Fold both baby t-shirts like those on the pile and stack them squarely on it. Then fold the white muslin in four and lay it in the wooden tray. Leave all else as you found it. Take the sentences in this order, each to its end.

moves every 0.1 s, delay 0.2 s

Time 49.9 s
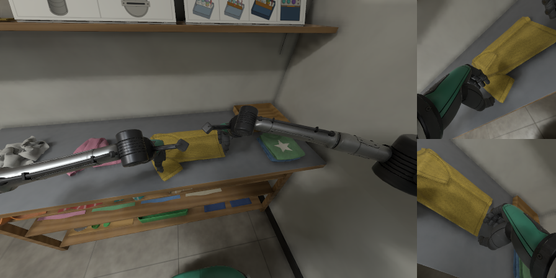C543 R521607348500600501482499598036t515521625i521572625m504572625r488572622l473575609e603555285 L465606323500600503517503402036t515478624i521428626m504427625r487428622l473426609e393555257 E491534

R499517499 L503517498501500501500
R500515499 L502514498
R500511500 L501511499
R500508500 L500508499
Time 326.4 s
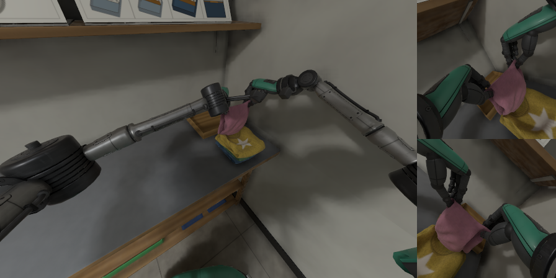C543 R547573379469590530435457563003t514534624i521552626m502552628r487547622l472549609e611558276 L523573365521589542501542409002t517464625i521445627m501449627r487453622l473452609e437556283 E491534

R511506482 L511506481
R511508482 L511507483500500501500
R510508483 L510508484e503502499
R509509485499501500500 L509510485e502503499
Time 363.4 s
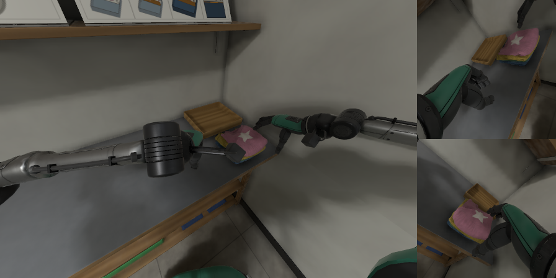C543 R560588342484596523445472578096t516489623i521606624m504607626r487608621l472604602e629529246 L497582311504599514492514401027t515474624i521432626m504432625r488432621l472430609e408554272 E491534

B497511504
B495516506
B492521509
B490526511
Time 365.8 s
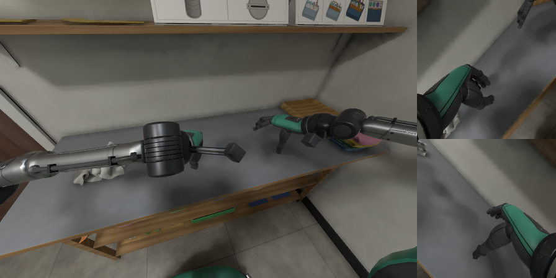C543 R560588342484596523445472578096t515488623i521606624m504607626r487607622l472605602e627529245 L497582311505599514492514401027t515474624i521432626m504432625r488432621l472430609e405553270 E491534

B486539516
B487535515
B489531513
B490527511
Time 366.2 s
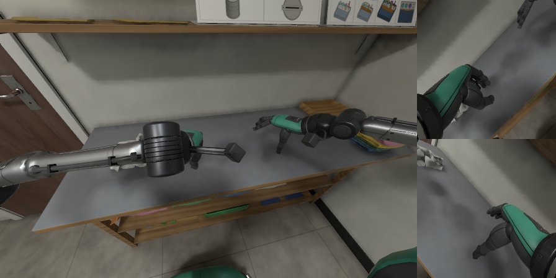C543 R560588342485596523445472578096t515488623i521606624m504607626r487607622l472605602e628529246 L497582311505599514492514401027t515474624i521432626m504432625r488432621l472430609e406554271 E491534

B492522509
B494517507
B496512505
B498507503
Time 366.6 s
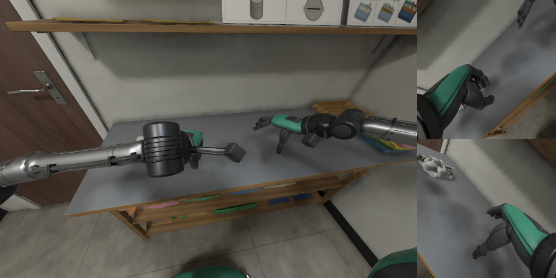C543 R560588342485596523445472578096t515488623i521606624m504607626r487607622l472605602e629529246 L497582311505599514492514401027t515474624i521432626m504432625r488432621l472430609e407554272 E491534

hold
hold
hold
hold
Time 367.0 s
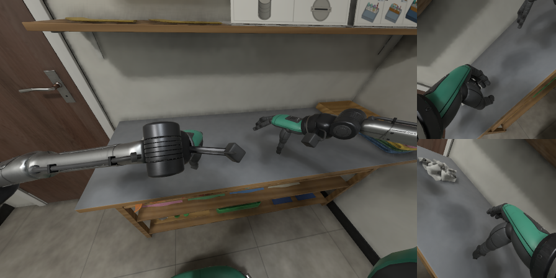C543 R560588342484596523445472578096t515488623i521606624m504607626r487607622l472605602e629529246 L497582311505599514492514401027t515474624i521432626m504432625r488432621l472430609e408554272 E491534

hold
R493500499t500503501i500499500m500498499r500498500l500499501 L494501500t500501500i500499500m500499500r500499500l500499500
R486501499499500499500t500509501i500493501m500492499r500492500l500495503 L489502502t500506500i500494500m500494500r500494500l500494500
R479501499498501499500t500513501i500488501m500488500r500488500l500491505 L483503503499500500500
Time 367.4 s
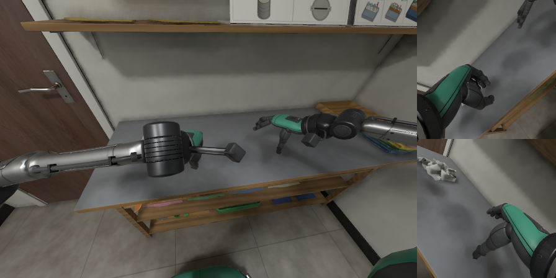C543 R560588342484596523445472578096t515488623i521605624m504607626r487607622l472605602e629530246 L497582311505599514492514401027t515474624i521432626m504432625r488432621l472430609e407554272 E491534

R474501500498501499500t500512500i500486500m500487500r500488500 L477504504499501500500t500505500
R467502500498501498500t500512500i500488500m500487500r500488500l500491504 L471506505499501500500
R461503499498502498500t500513500i500488500m500488500r500488500l500490503 L467507506499501500500
R458503498498502498500t500514500i500487500m500488500r500488500l500490502 L466507507498501500500
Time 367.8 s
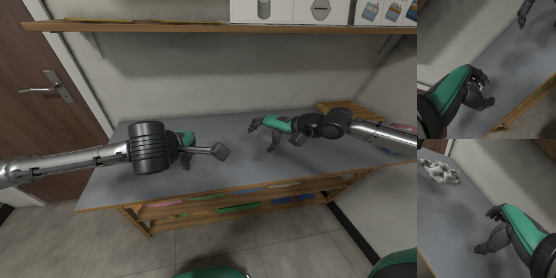C543 R550589342486597520445475580076t515501624i521591625m504594625r487594622l472596607e626552251 L488584312504599513491513401039t515480624i521427626m504426625r488426622l472424609e398554264 E491534

R459503498498502498500t500513500i500488500m500488500r500488500l500489501 L466508507
R460504499498501498500t500502500i500499500m500499500r500494500 L468508507499500500500e480493474
R461504499497501498500t501513498i500494499m500497499r500494500l500493500 L470508507499501500500
R462504499497502499500t500501500i500497500m500496500l500498500 L471507508499501500500
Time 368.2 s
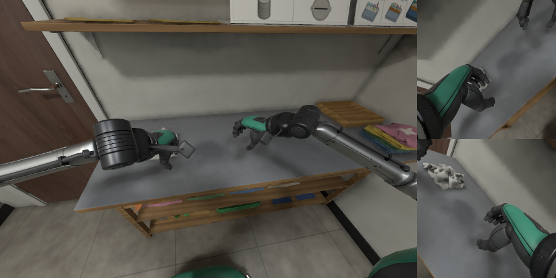C543 R533591341489598517447480582046t515517624i521577625m504579625r487579622l472583609e614571263 L474587315505599510490511401039t515480624i521426626m504426625r488426622l472424609e389552253 E491534

R463505499498502499500t500502500m500495500r500497500l500496500 L472508508
R464505499498501499500m500496501 L473508508499501500500
R464505499497501499500t501510499i500495500m500499500 L474508508498501500500
R465506499497502499500t500500501i500501500m500499500 L475508509
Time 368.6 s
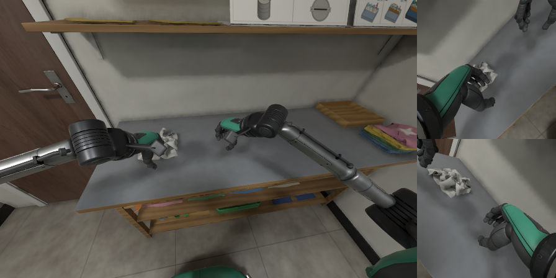C543 R516594341492599513449484584040t515520624i521574625m504576625r487575622l472578609e600579273 L462591319505600509489509401039t515480624i521426626m504426625r488426622l472424609e383551243 E491534

R466506499498502499500t500499500i500501500 L475509509499500500500
R466506499498501499500 L476509508499501500500
R467506500497501500500 L477508508499501499500
R468507500497501500500 L477508509499501499500
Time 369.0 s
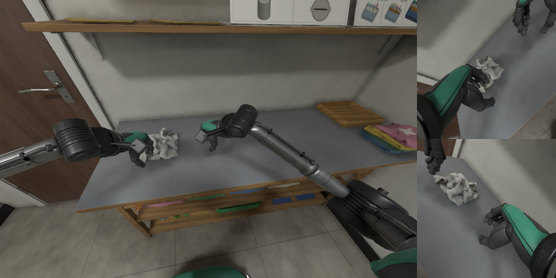C543 R501596340494599509450489586038t515521624i521574625m504575625r487575622l472576609e586583280 L451595323505600506488507401039t515480624i521426626m504426625r488426622l472424609e380550238 E491534

R468507500497502500500 L478509509
R468507500497502500500 L479509509499500499500
R470506500498501500500 L481509509498500499500
R475506500498501500500 L484507509499501499500
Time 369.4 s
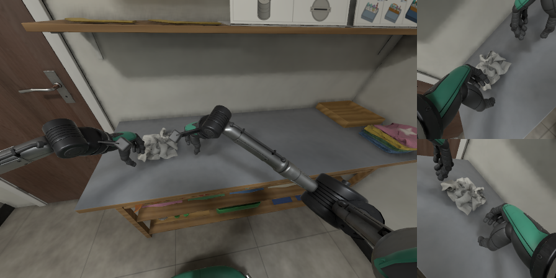C543 R487600340494600504452493588039t515520624i521574625m504574625r487575622l472576609e573584285 L441599327506600505486506401039t515480624i521426626m504426625r488426622l472424609e379549234 E491534

R480506500498501501500 L488506507
R485504500 L491505505499500500500
R489502499 L494503503499500500500
R494501499499500500500 L498501502
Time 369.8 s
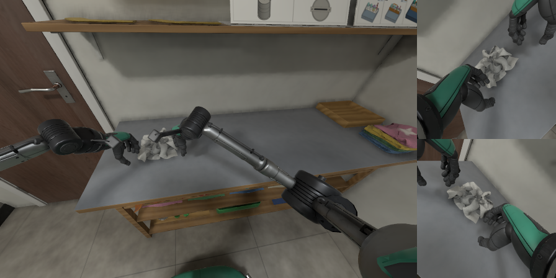C543 R477602340494600501453496588039t515520624i521574625m504574625r487575622l472576609e564584286 L435602330507600503485504401039t515480624i521426626m504426625r488426622l472424609e379550234 E491534

hold
hold
hold
hold
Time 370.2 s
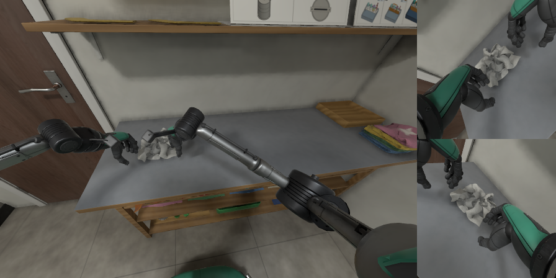C543 R474603340494600500454497589039t515520624i521574625m504574625r487575622l472576609e563584286 L434603331508600502485503401039t515480624i521426626m504426625r488426622l472424609e379550234 E491534

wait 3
R499501502t500502500i500499500r500498500l500499500e501498502 L501501502500499500500t500499500i500501500m500501500r500501500
R497503504500500501500t500508499i500496500m500498500e500498503 L502503504500497499500
R495505507500499501500t500502500i500499500m500499500r500499500 L503505506500495499500e502501507
R494506508500499501500t500499500 L504507508500494499500
R493508509500499502500 L504508510500493499500
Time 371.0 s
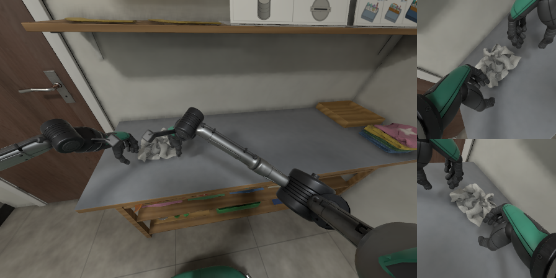C543 R474604341493600500453497588034t515524624i521572625m504574625r487574622l472576609e562583287 L434604332508600502488503401038t515480624i521427626m504427625r488426622l472424609e380550236 E491534

R492509509500498502500 L504510509500492498500
R493510508 L504510508501493499500
R495510506500499501500 L503511506501495500500
R497511503 L502511503500497500500
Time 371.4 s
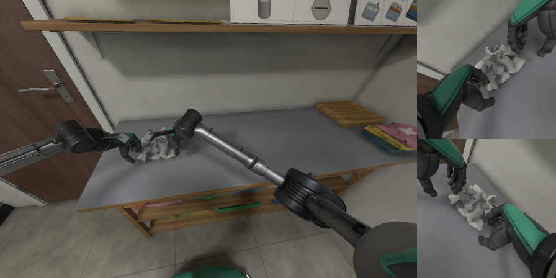C543 R470607345492600500451496587037t515521624i521573625m504573625r487574622l472576609e560583287 L436607336510599503499503400037t515479624i521427626m504427625r488426622l472424609e382553240 E491534

R498511501 L501511502500497500500
R499511501 L501511502
R499511501 L501511501500498500500
R499510501 L500509500
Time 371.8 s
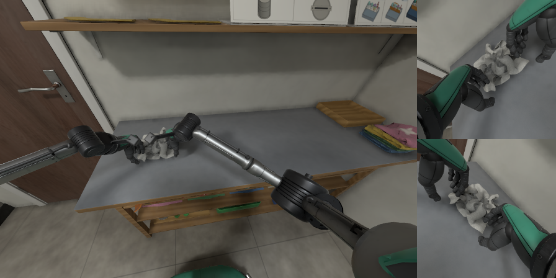C543 R469612346491600499451496587037t515521624i521573625m504573625r487574622l472576609e559584286 L437612338510599504504504400037t515479624i521427626m504427625r488426622l472424609e383555242 E491534

R500508500 L500508500
R500505500 L500506500
R500504500 L500504500
hold
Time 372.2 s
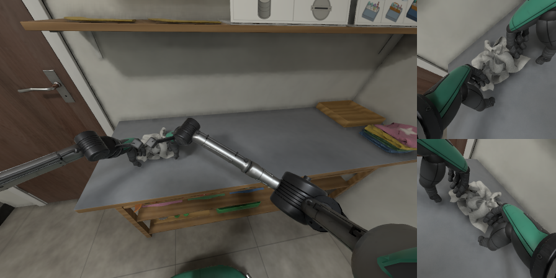C543 R469616347491600500451496587037t515521624i521573625m504573625r487574622l472576609e559585285 L437616338510599504506504400037t515479624i521427626m504427625r488426622l472424609e384557242 E491534

hold
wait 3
R501499500
hold
hold
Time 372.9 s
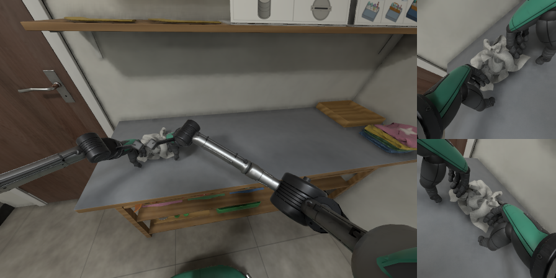C543 R469617347491600500451496587037t515521624i521573625m504573625r487574622l472576609e559586285 L437617338510599504506504400037t515479624i521427626m504427625r488426622l472424609e384557242 E491534

hold
L500501500
R500502499 L500502500
R500503500 L501502500
R500503500 L501502500
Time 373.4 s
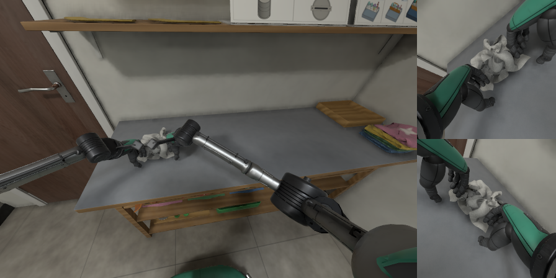C543 R469617347491600500451496587037t515521624i521573625m504573625r487574622l472576609e559586285 L437618338510599504506504400037t515479624i521427626m504427625r488426622l472424609e384557242 E491534

R500502500 L501503500
R500503500 L500503499
R499503500 L500503499
R499503500 L500504500
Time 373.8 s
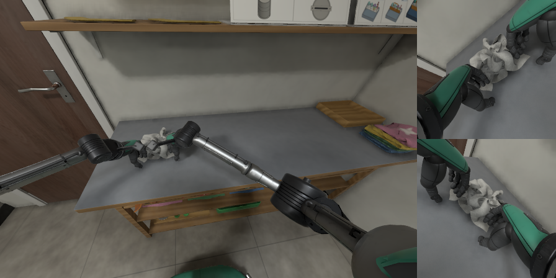C543 R469619347491600500451496587037t515521624i521573625m504573625r487574622l472576609e559586285 L437618338510599504506504400037t515479624i521427626m504427625r488426622l472424609e384557242 E491534

R500503500 Lm499500500
R500503500 L500503499
R500503500
hold
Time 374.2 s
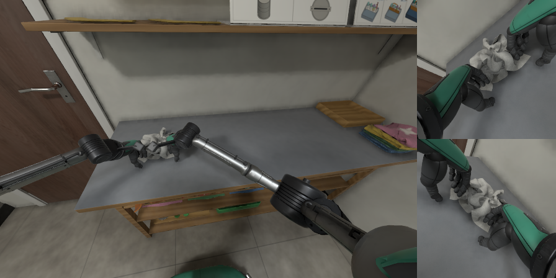C543 R468619347491600500451496587037t515521624i521573625m504573625r487574622l472576609e559586285 L437618338510599504506504400037t515479624i521427626m504427625r488426622l472424609e384558243 E491534

Rt500499501 L500503500t501501500
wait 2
R500503501499500500500t500504500i500495500m500495500r500495500l500495500 Lt501496500i500506500m500505500r500505500l500505500
Rt500505500 L500503501499500500500
R499503501499500499500i500495500r500495500l501495500 Li500506500r500505500
R499503502t500506500i500495500m500495500r500495500l501495500 L500503502498500500500t500496500i500506500m500505500r500505500l500505500
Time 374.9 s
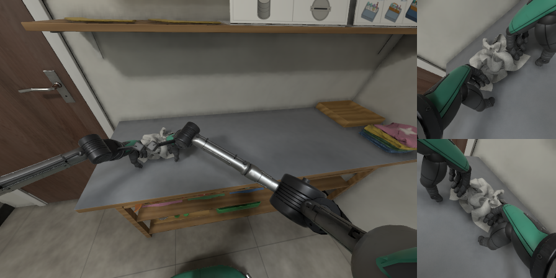C543 R468619347491600499451497587033t515522625i521569625m504570625r487570622l472572609e558586285 L437618339510599504506504400032t515478624i521432626m504429625r488430622l472428609e384558243 E491534

R499503503499500500500t500506500i500495500m500495500r500495500l500495500 Lt500496500i500506500r500505500l500505500
Rt500506500i500495500r500495500l500495500 L499503501t500496500i500507499m501505500r500505500l500505500
Rt500507499i500495500m500495500r500495500l500495500 Lt500496500i500507499m501505500r500505500l501506500
R499503501t500507499i500495500m500495500r500495500l500494500 L500503500t500496500i500506500r500505500l501506500
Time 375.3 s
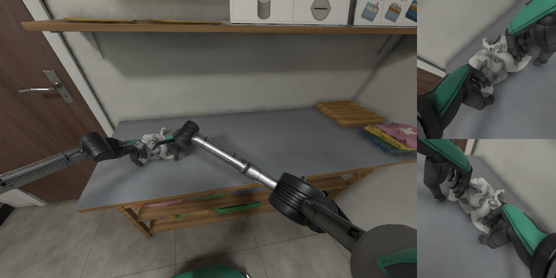C543 R468619347491600497451498587024t515526625i521564625m504565625r487565622l472566609e557586285 L437618339510599503505503400023t515473624i521439626m504433625r488436622l472433609e385558244 E491534

R499503502t500507499i500495500r500494500l500494500 L500503501t500496500m500504500r500505500l500506500
Rt500504500i500495500m499496500r500494500l500494500 Lt500496500i500504500m500504500r500505500l500506500
R500502500t500504500i500495500m499496500r500494500l500494500 L500503500t500495500i500506500m500504501r500505500l500506500
R500502500t500503501i500494500r500494500l500494500 L500503501t500495500i500506500r500505500l500506500
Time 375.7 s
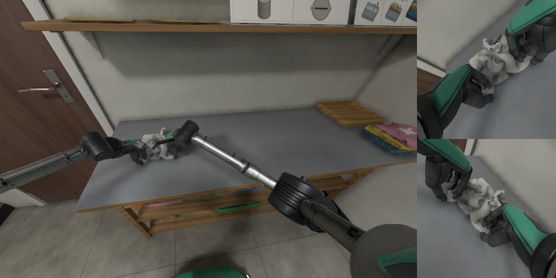C543 R468619348491600498451498587011t515533624i521558626m504561625r487558622l472559609e557585285 L437619340510599503505502400014t515469624i521445626m504437625r488442622l472440609e385558244 E491534

R500502501t500504500i500494500m500496501r500494500l500494500 Lt500495500i500506499m500499500r500505500l500506500
R500502501t500505500i500494500m500496501r500494500l501494500 L500503500t500495500i500506498r500505500l500506500
R500503501t500506499i500494498m500496500r500494500l501495500 Lt500495500r500505500l500505500
Rt500505500m500495500 L500503500t500495500r500505500
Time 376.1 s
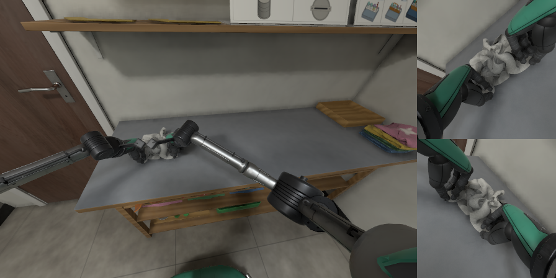C543 R468619349491600498451498587002t515537625i521552626m504556625r487551622l472552610e557585286 L437619341510599503505502400004t515464625i521452625m504439624r488448622l472448610e385558245 E491534

Rt500505500i500497499m500495500 Lt500494500r500504500
R500504499t500507500m500495500 Lt500492500m500499501
Rt500508499m500495500 Lt500491499
Rm500499500 Lt500491499r500498500
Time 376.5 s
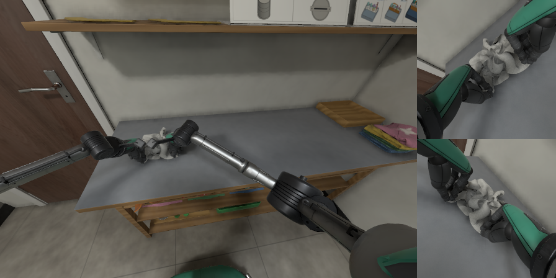C543 R467619349491600498451497587000t514540626i522549625m504551625r487547622l473549610e556585286 L437618341510599503506502400003t515462626i521452625m504437625r488453622l472451610e385558245 E491534

Rt502517493i498490496m501496498 Lt502481493i499508497m500504499l500498500
Rt504530486i497483493m501493496 Lt504466486i498515493m500509497r500500499l501500500
Rt506538479i497478489m501490495 Lt505457478i497520490m500511496r500501500
Lr500502500
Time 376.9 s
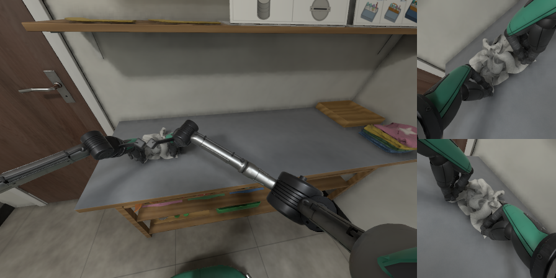C543 R467619348491600498451498587000t513543625i521549625m504548624r487547622l473549610e556585286 L437618341510599502505502400000t514457625i521451625m504440624r488451622l472450610e385558245 E491534

Rm501492496 Lt508468482m500506498
Rm502493496
hold
hold
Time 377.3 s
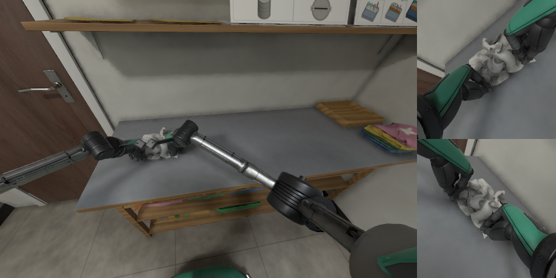C543 R467620348491600498451498587000t513547623i521547625m503548624r487547622l473549610e556585286 L437619340510599503505502400000t512448622i522454624m504442623r488453622l473451610e385558245 E491534

hold
R500501501t506527485i497484492m500496497r500503500l499503500 L499500501
R501498501500498499500t503507495i499499498m500507500r500506499l499507500 L499497501
R501495501500497499500t502484501i500515500m500513501r500517501l499519500 L499494500
R500491501500496500500t502479502i500519501m500516501r500517500l500518500 L500491500
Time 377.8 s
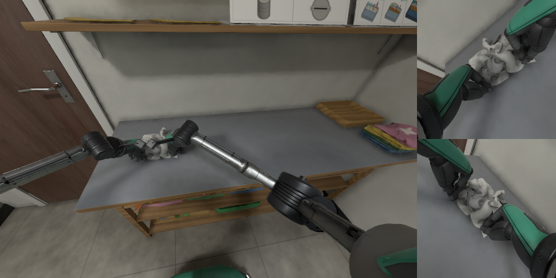C543 R468619348492600497450498587000t513548623i522548625m504549624r487548622l472550609e556585286 L437619340510599502506502400000t512448622i522454624m504442624r488453622l473451610e385558245 E491534

R500489500499495500500t502479502i499516500m500513501r501512500l500512500 L500489499500500499500
R501489500500495500500m500509500r500509499l501507499 L500489499
R501492500500497500500 L499492500
R500495500500498500500 L499495500500499500500t504500499i499500499m501500500r500496500l500496500
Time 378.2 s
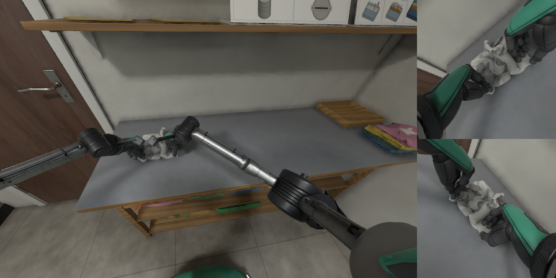C543 R468616349493600496445499583023t515528624i522567626m504565625r488565622l472568610e557583287 L437615340511599502506502400000t512448622i522454624m504442624r488453622l473451610e385556244 E491534

R500497500i500501500 Lt504501500i499500500
Lt505483490i499509496m500504499
Lt504490494i500505498m500502499
Lt503499499i500501500m500500501
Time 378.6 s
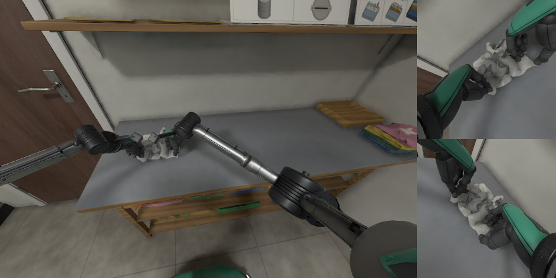C543 R468614349493600497443499582028t516525624i521569625m504569625r487569621l472571609e557583287 L437613340511599502507502400000t511450622i522453625m504441624r488450622l473447610e385556244 E491534

Rt499498500i500501500m500501500r500501500l500501500 L500499500t501506501i500497501m500499500
R500500501500502499500 L498498501500501499500t501510503i501493503m500497501r499495500l499496500
R500500503501505499500 L496496501500502498500t501519503i501484503m500493501r499486501l498489500
R499501504502508498500 L494495502500502498500t501525502i502480503m500490501r500481501l499483500
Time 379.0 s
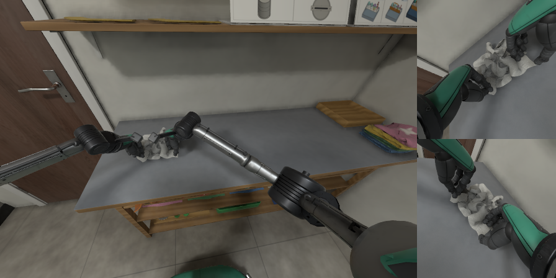C543 R468614349493600497443499582030t515525624i521569625m504569625r487570621l472571609e557583288 L437613340511599502506502400000t511450621i522454624m504440625r488449622l473447610e384556244 E491534

R499502504502510497500 L493494503500502497500t502520501i501482501m500492500r501487500l500489500
R500502504502509497500 L493493504501502496500i500487500r501492499l501492500
R500503503502507498500 L493493504501502496500i499491499r500497499l501495499
R500505502501505498500 L494493504500501497500i498497499
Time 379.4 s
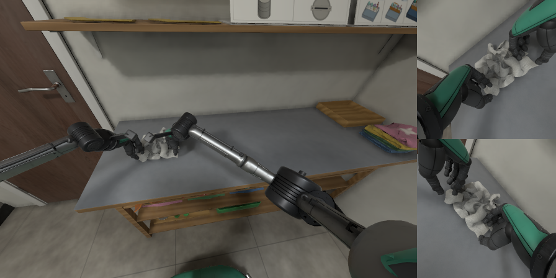C543 R468615351496600500453499588031t515523624i521570625m504569625r487570621l472572609e554582288 L434611341515599502503502400027t513474624i524434627m504430626r488432622l472432610e384555242 E491534

R500507501500504498500 L496494505500500497500t501501500i498500498
R500506500 L497495504
R499505500 L498497503500500499500
R500503500 L499498501500500499500t501500501
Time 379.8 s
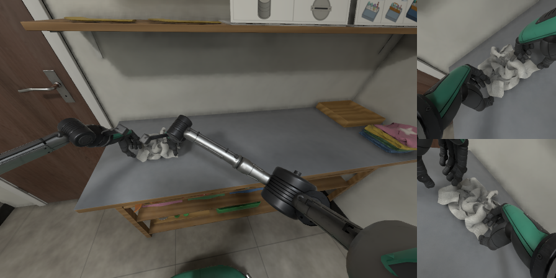C543 R468617352499600501460499592031t515523624i521570625m504569625r487570621l472572609e552583287 L432608343520598502502502400032t514476624i522430626m504430625r487430621l472427609e383554242 E491534

R500501499
hold
hold
hold
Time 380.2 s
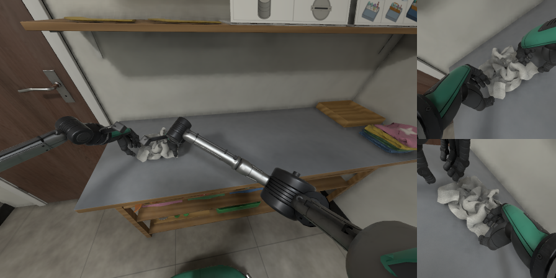C543 R468618351499600501460499592031t515523624i521570625m504569625r487570621l472572609e552583287 L432608344521598502502502400032t515477625i521430625m504430625r487430621l472427609e383554242 E491534

R500501500
R500503500
R500504500
R500504500
R500505500
R500505500
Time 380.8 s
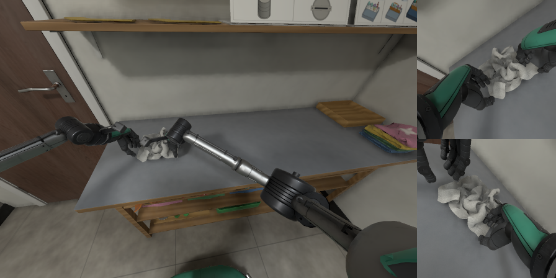C543 R468619352499600501460499592031t515523624i521570625m504569625r487570621l472572609e552583287 L432608344521598502502502400032t515477625i521430625m504430625r487430621l472427609e383554242 E491534

hold
R500506500r500499500l500499500 L500500501
Rt501505500i500497500m500499500r500495500l500495500
R501505500t502510499i500495499m500498500
